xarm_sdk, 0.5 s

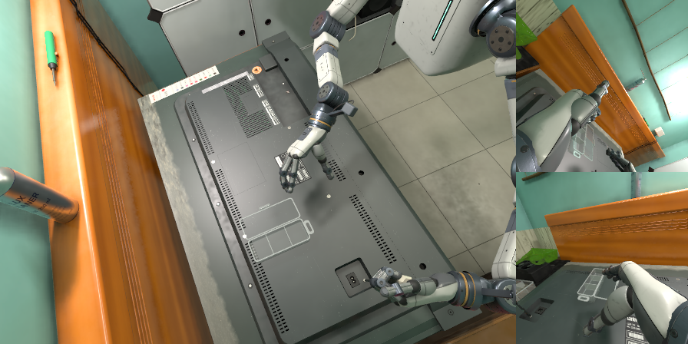R 484 190 178, 18 73 -66, 97 -3 23, 96, tips 15 -12 123, 21 106 124, 4 106 125, -13 107 122, -28 104 102. L 460 424 303, 36 -93 9, -93 -36 4, 0, tips 66 -95 80, 22 -50 73, 5 -49 75, -12 -48 75, -29 -50 76. Camera 620 459 917, -3 -43 -90, -92 37 -15
right.set_servo_cartesian([483.8, 189.8, 178.0, 160.8, -45.8, 102.2])
right.set_gripper_position(850)
right.move_thumb(15.0, -12.0, 123.1)
right.move_index(21.1, 105.7, 124.2)
right.move_middle(3.9, 106.3, 125.3)
right.move_ring(-12.5, 106.7, 121.6)
right.move_little(-28.1, 104.4, 102.2)
left.set_servo_cartesian([459.7, 424.2, 303.0, 26.5, -84.3, 84.5])
left.set_gripper_position(0)
left.move_thumb(65.6, -94.8, 79.9)
left.move_index(22.2, -49.9, 73.5)
left.move_middle(5.0, -49.4, 74.6)
left.move_ring(-11.9, -48.2, 75.4)
left.move_little(-28.8, -50.5, 75.9)

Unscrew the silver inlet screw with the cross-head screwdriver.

right.set_servo_cartesian([483.8, 190.0, 177.9, 160.8, -45.8, 102.2])
left.set_servo_cartesian([475.4, 432.4, 295.8, 31.1, -85.1, 111.1])
left.move_thumb(64.2, -95.5, 80.0)
left.move_index(22.3, -49.6, 71.1)
left.move_middle(5.0, -49.0, 71.4)
left.move_ring(-11.9, -46.9, 72.1)
left.move_little(-28.8, -49.2, 74.7)
